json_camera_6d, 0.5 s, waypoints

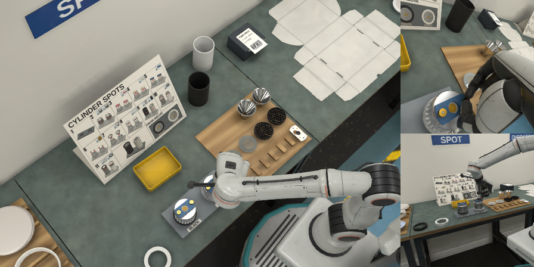R 74 160 1580, -5 45 89, 19 -87 45, 0, tips 24 52 154, 26 79 156, 9 64 89, -14 61 79, -31 60 72. Base. Camera 1566, 4 -45 -89
{"arm": {"position": [0.074, 0.160, 1.580], "rotation": [-0.980, -0.196, 0.039, 0.192, -0.872, 0.450], "gripper": 0.000, "thumb": [0.024, 0.052, 0.154], "index": [0.026, 0.079, 0.156], "middle": [0.009, 0.064, 0.089], "ring": [-0.014, 0.061, 0.079], "little": [-0.031, 0.060, 0.072]}, "base": [0.000, 0.000, 0.000]}

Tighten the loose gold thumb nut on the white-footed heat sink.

{"arm": {"position": [0.073, 0.160, 1.580], "rotation": [-0.981, -0.190, 0.043, 0.189, -0.873, 0.451], "gripper": 0.005, "thumb": [0.024, 0.046, 0.154], "index": [0.025, 0.085, 0.156], "middle": [0.009, 0.064, 0.089], "ring": [-0.014, 0.062, 0.079], "little": [-0.031, 0.059, 0.072]}, "base": [0.000, 0.000, 0.000]}
